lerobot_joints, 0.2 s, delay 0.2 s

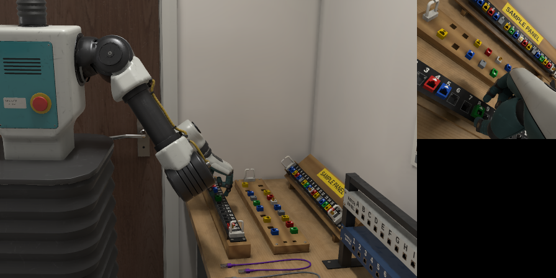R joints -24 34 120 -6 -95 95, 265 -447 72, 0 1 -100, 17 -99 -1, 16, tips 15 25 124, 15 69 126, 6 43 71, -10 40 63, -21 39 59. Torso joints 444. Base. Camera -1207 -419 677, 96 0 -28, 1 -100 1
{"j1.pos": -24.2, "j2.pos": 34.1, "j3.pos": 119.5, "j4.pos": -5.6, "j5.pos": -94.5, "j6.pos": 94.7, "grip.pos": 16, "thumb_x.pos": 15.0, "thumb_y.pos": 25.2, "thumb_z.pos": 124.5, "index_x.pos": 14.9, "index_y.pos": 68.6, "index_z.pos": 125.6, "middle_x.pos": 6.3, "middle_y.pos": 43.4, "middle_z.pos": 70.7, "ring_x.pos": -9.9, "ring_y.pos": 40.1, "ring_z.pos": 63.2, "little_x.pos": -21.3, "little_y.pos": 39.1, "little_z.pos": 58.7, "t1.pos": 443.7, "forward.pos": 0.0, "left.pos": 0.0, "turn_left.pos": 0.0}

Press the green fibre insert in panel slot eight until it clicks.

{"j1.pos": -24.4, "j2.pos": 36.7, "j3.pos": 117.7, "j4.pos": -4.0, "j5.pos": -92.8, "j6.pos": 96.1, "grip.pos": 16, "thumb_x.pos": 15.0, "thumb_y.pos": 24.8, "thumb_z.pos": 124.4, "index_x.pos": 14.8, "index_y.pos": 68.2, "index_z.pos": 125.6, "middle_x.pos": 6.1, "middle_y.pos": 43.8, "middle_z.pos": 73.7, "ring_x.pos": -9.9, "ring_y.pos": 40.0, "ring_z.pos": 66.2, "little_x.pos": -21.2, "little_y.pos": 39.2, "little_z.pos": 59.3, "t1.pos": 443.7, "forward.pos": 0.0, "left.pos": 0.0, "turn_left.pos": 0.0}
